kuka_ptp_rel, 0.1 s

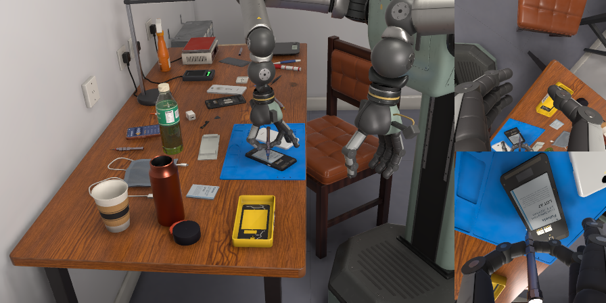R joints 103 36 -112 113 -68 5 -14, 473 -137 58, 0 9 -100, -100 -1 0, 5, tips 0 -13 129, 23 81 144, 0 10 131, -23 81 144. L joints 139 55 -126 125 -76 15 -26, 472 291 216, 18 0 -98, 98 -2 18, 52, tips 0 36 145, 23 -34 146, 0 -34 146, -23 -34 146. Torso joints 629. Base. Camera 1056 971 770, -33 -80 -49, -90 42 -8

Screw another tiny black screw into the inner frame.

R: PTP_REL {A1 -1.01, A2 0.06, A3 1.39, A4 0.64, A5 -1.20, A6 -1.81, A7 13.23}
R: GRIP(0.0)
L: GRIP(52.3)
